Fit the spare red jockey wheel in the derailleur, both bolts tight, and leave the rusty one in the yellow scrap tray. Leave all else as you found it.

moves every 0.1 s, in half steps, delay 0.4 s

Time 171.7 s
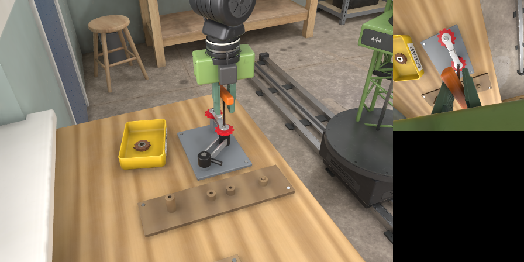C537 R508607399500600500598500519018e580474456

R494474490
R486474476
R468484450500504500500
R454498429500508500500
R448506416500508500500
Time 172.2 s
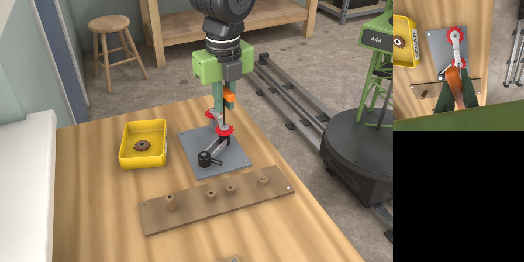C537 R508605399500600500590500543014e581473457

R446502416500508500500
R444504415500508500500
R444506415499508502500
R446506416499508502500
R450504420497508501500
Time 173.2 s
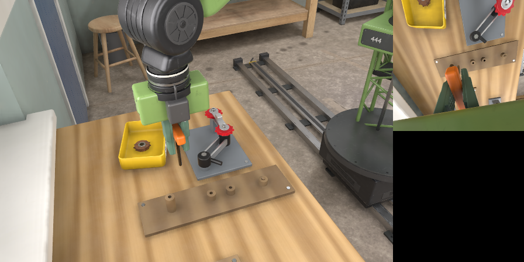C537 R484603362500600501595499532014e567507436

R498526499
R500516500
hold
hold
hold
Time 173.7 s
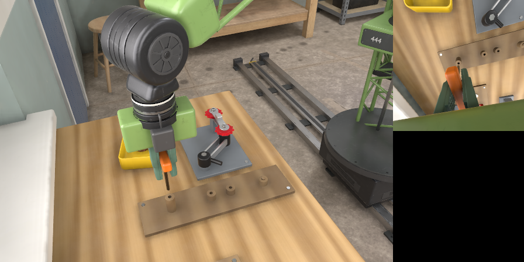C537 R480610355500600500595500530014e563521430

R500504500
R500508500
R500510500
R500510500
R500508500
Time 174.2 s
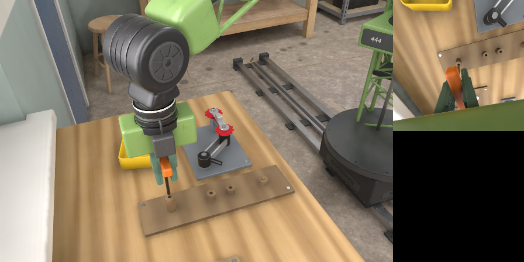C537 R480611355500600500595500530014e563521430

R500508500
R500504500
R500502500
hold
hold
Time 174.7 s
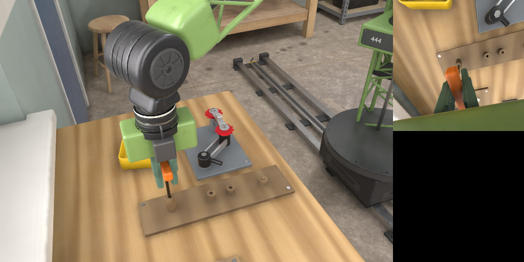C537 R480614355500600500595500530014e563522430

R500508500
R500516500
R500524500
R500526500
R500526500
R500520500500500500510
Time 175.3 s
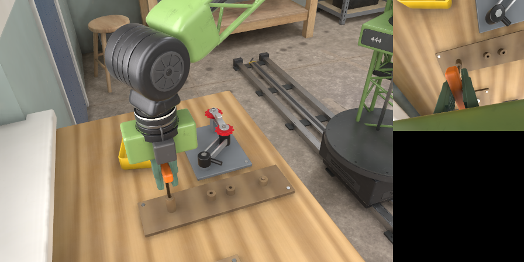C537 R480615355500600500595500530014e563523430

R500510500
R500504500
hold
hold
hold
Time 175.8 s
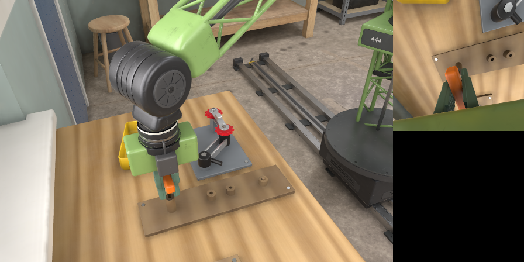C537 R480621355500600500595500530014e562525429

R500492500
R500482500
R500464500
R500450500
R500436500
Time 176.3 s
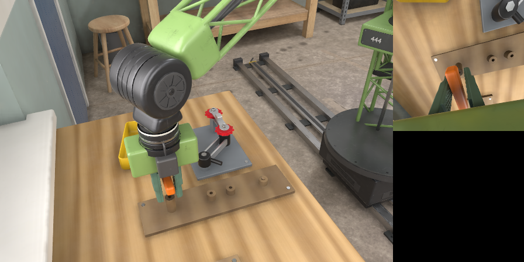C537 R480622355500600500595500530024e562524429

R500430500
R504422505
R510420508500500500536
R514436512493500508500
R518458517485500515500
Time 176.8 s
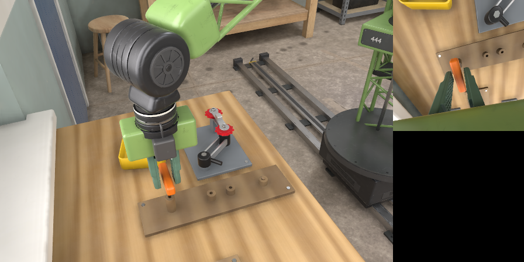C537 R480611355500600500595500530024e563521430

R526462523483500518500
R530466528483500518500
R531470526483500518500
R527472526484500516500
R520480518489500512500
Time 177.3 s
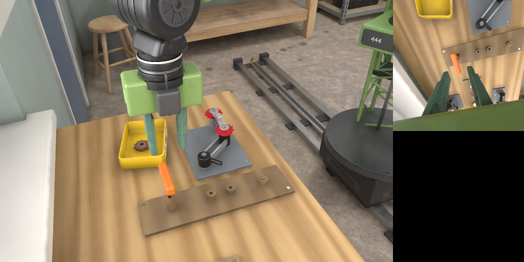C537 R483592358492599493595509530051e572497439

R512488511493500508500
R506496506
hold
hold
hold
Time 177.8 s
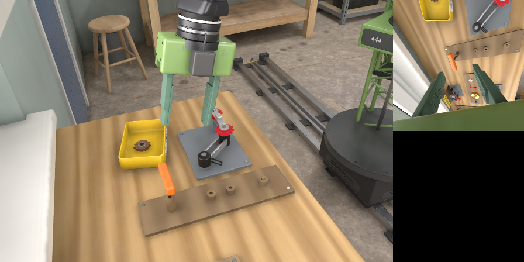C537 R490586364479596481593526527060e582479447

hold
hold
hold
hold
hold
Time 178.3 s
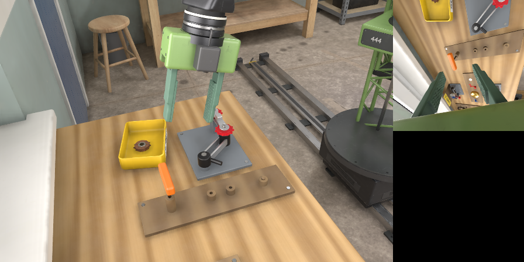C537 R491585365477595480592528527060e583478448

hold
hold
hold
hold
hold
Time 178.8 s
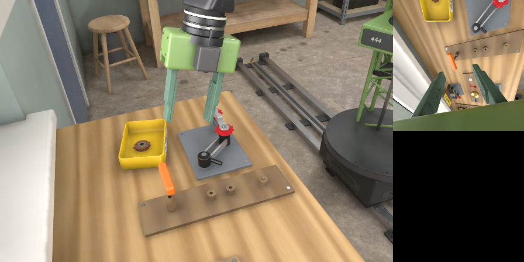C537 R490585365478595480592528527060e583478448

done
